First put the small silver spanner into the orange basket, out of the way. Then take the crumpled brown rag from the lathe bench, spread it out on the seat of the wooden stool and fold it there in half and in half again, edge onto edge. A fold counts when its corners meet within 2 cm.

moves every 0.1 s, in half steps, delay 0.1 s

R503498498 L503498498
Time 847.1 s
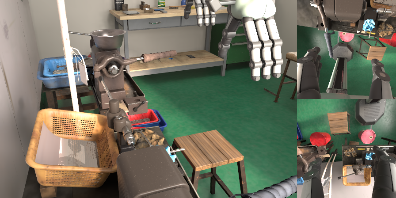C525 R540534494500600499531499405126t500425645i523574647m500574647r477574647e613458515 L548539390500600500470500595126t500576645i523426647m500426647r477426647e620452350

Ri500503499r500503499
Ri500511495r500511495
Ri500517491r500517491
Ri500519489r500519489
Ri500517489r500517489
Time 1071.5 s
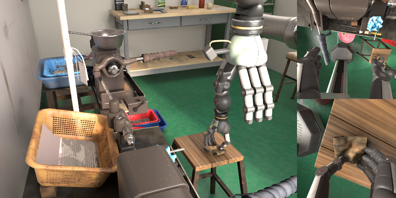C525 R581688522502600494426505567041t500490645i523552647m500549647r477535647e608548546 L548562390500600500470500595126t500576645i523426647m500426647r477426647e620475350

R502504499
hold
R502502499
R502498499
hold
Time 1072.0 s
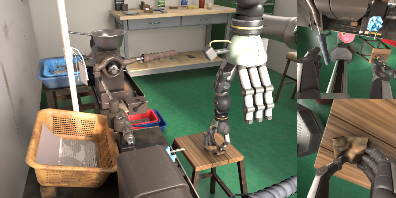C525 R581689522502600495426505567041t500490645i523552647m500549646r477534646e607548546 L548562390500600500470500595126t500576645i523426647m500426647r477426647e620475350

hold
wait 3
R500500500
R500502500
R502502499
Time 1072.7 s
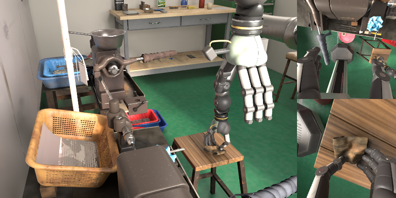C525 R581689522502600494426505567041t500490645i523552647m500549646r477534646e607548546 L548562390500600500470500595126t500576645i523426647m500426647r477426647e620475350

R502504499
hold
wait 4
Ri500485500m500486500
hold
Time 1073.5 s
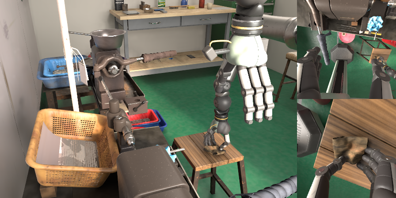C525 R581689522501600495426504567041t500490645i523552647m500549646r477534646e607548546 L548562390500600500470500595126t500576645i523426647m500426647r477426647e620475350

Ri500486499m500487500
hold
Ri500497500
hold
hold
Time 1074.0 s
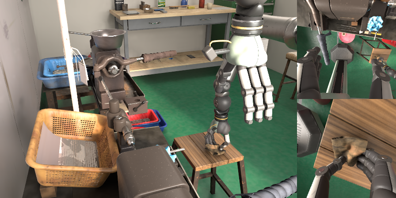C525 R581689522502600495426505567027t500490645i523537647m500535646r477534646e607548545 L548562390500600500470500595126t500576645i523426647m500426647r477426647e620475350

hold
hold
R502504499499500498500
hold
R502504499501500497500
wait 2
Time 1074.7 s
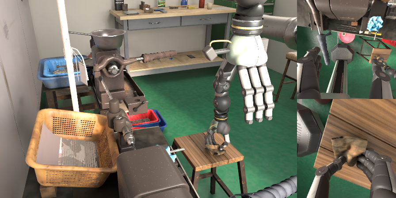C525 R581689522503600495426505567027t500490645i523537647m500535646r477534646e607549545 L549562390500600500470500595126t500576645i523426647m500426647r477426647e620475350

Ri500491500m500491500
Ri500489500
Ri500489500m500490500
Ri500492500m500490500
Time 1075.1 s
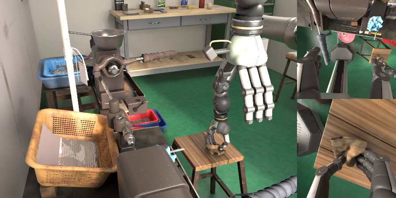C525 R581689522503600495426505567021t500490645i523529647m500529646r477534646e607549545 L548562390500600500470500595126t500576645i523426647m500426647r477426647e620475350

Rm500491500
hold
hold
hold
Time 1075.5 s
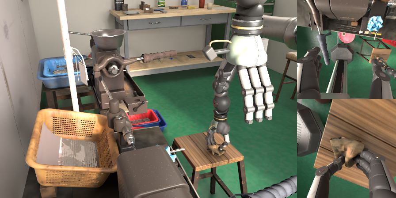C525 R581689522503600495426505567014t500490645i523524647m500522647r477533646e607549545 L548562390500600500470500595126t500576645i523426647m500426647r477426647e620475350

hold
Ri500491500m500489498
hold
Ri500491500m500489498
Rm500489498
Rm500489497
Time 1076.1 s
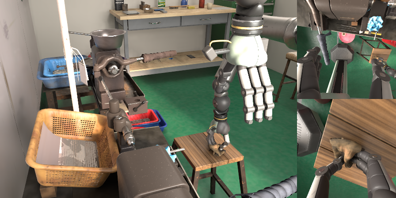C525 R581689522503600495426506567007t500490645i523515647m500515646r477533646e607549545 L548562390500600500470500595126t500576645i523426647m500426647r477426647e620475350

Rm500489497
Rm500490497
Ri500499500
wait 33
R503502498502498503500
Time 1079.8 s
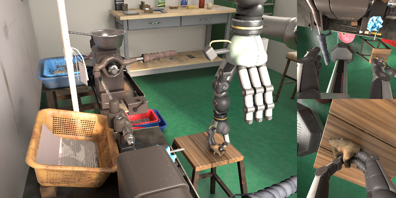C525 R581689522503600495426506567004t500489645i523514647m500510646r477533646e607549545 L548562390500600500470500595126t500576645i523426647m500426647r477426647e620475350

R505502497504500507500
R505500497507500507500
R505500497508500509500
R503500498508500509500
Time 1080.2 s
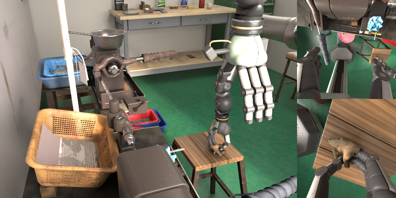C525 R581689522499600499426500567003t500489645i523514647m500510646r477534647e607548546 L548562390500600500470500595126t500576645i523426647m500426647r477426647e620475350

R503500498506500506500
R504500500503500505500
hold
hold
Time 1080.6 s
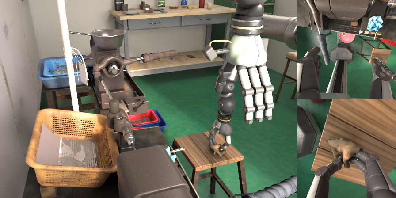C525 R581689522494600502426494567003t500489645i523514647m500510646r477534647e608548546 L548562390500600500470500595126t500576645i523426647m500426647r477426647e620475350

Ri500502500m500498500
Ri500508500m500509500
Ri500514503m500513503
Ri500515503m500514503
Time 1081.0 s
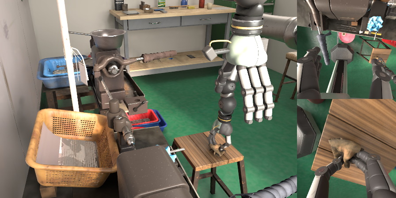C525 R581689522494600502426494567008t500489645i523520648m500516647r477534647e608548546 L548562390500600500470500595126t500576645i523426647m500426647r477426647e620475350

Ri500515502m500516503
Ri500512500m500514501
Ri500511499m500512500
Ri500511499m500512500
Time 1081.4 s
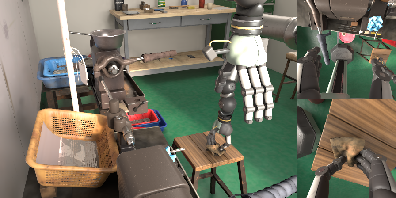C525 R581689522494600502426494567025t500490645i523536649m500533649r477534647e608548546 L548562390500600500470500595126t500576645i523426647m500426647r477426647e620475350

Ri500512499m500512499
Ri500512498m500512499
Ri500511498m500511498
Ri500508498m500511498
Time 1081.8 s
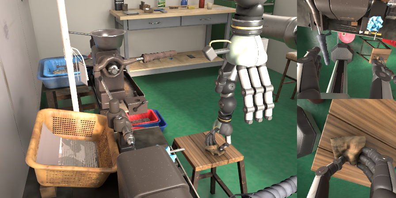C525 R581689522494600502426494567036t500490645i523548648m500544649r477534647e608548546 L548562390500600500470500595126t500576645i523426647m500426647r477426647e620475350

Ri500505499
R502498499t500484501i500478500m500480499r500495500
R502490499t500469499i500480500m500481499r500499500
R502480499t500462498i500486500m500487500r500503500
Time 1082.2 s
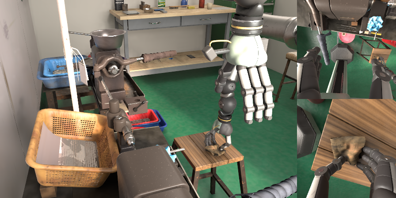C525 R581688522494600502426494567040t500480645i523539647m500538647r477532647e608547546 L548562390500600500470500595126t500576645i523426647m500426647r477426647e620475350

R503472501t500470497i500501499m500502499r500508500
R500470500t500484499i500508499m500508500r500511500
R489470502500500496500t500492501i500511500m500511500r500512500
R478472507497500492500t500494501i500512500m500512500r500512500
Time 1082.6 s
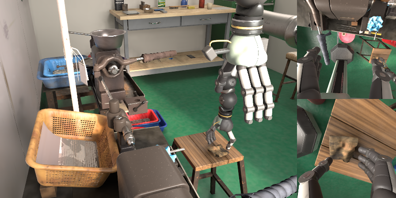C525 R580682522495600502426495567071t500453644i523542647m500541647r477542647e611543546 L549561390500600500470500595126t500576645i523426647m500426647r477426647e620475350

R477478508495498492500t500492501i500511500m500512500r500511500
R483486506496498493500m500508500
R490492504
Rt500498500
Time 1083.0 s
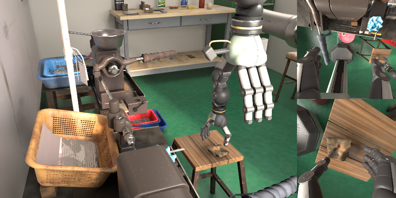C525 R576679523500600499425500566089t500446645i523552647m500552647r477552647e611543546 L548562390500600500470500595126t500576645i523426647m500426647r477426647e620475350

hold
hold
hold
R500498500498502497500
R498498504493502493500
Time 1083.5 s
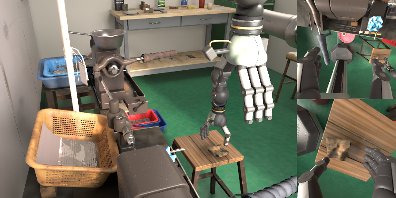C525 R576679524501600499425502567089t500446645i523552647m500553647r477552647e611543546 L548562390500600500470500595126t500576645i523426647m500426647r477426647e620475350

R495498510490502488500
R492500514488502484500
R490500518483504480500
R490500521481504477500
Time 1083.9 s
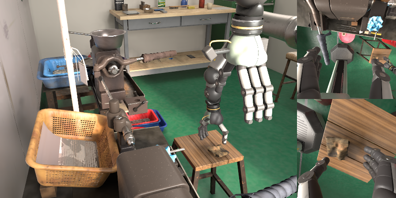C525 R575679526511599490427515567089t500446645i523552647m500553647r477552647e609545546 L548562390500600500470500595126t500576645i523426647m500426647r477426647e620475350

R490500521479504475500
R489498519478506476500
R489498519478506476500
R489500519479504475500
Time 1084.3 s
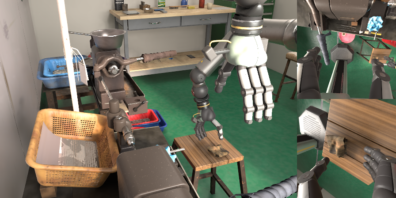C525 R573679530528592473435539565089t500446645i523552647m500553647r477553647e602552544 L548562390500600500470500595126t500576645i523426647m500426647r477426647e620475350

R489500516482504479500
R491500513486504483500
R498500511491502487500
R499498506493500493500
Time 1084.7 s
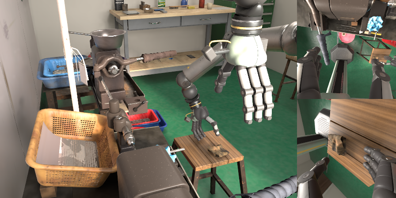C525 R570680534540583461444556561089t500446645i523552647m500553647r477553647e590565536 L548562390500600500470500595126t500576645i523426647m500426647r477426647e620475350

hold
hold
R504498500502500499500
hold
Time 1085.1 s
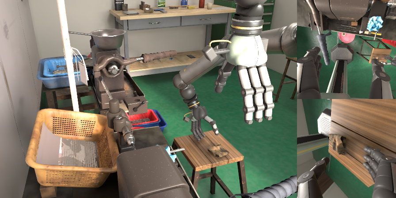C525 R570679534542581459445559560089t500446645i523552647m500553647r477553647e586569533 L548562390500600500470500595126t500576645i523426647m500426647r477426647e620475350

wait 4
R503498498
hold
hold
R507494496500496504500
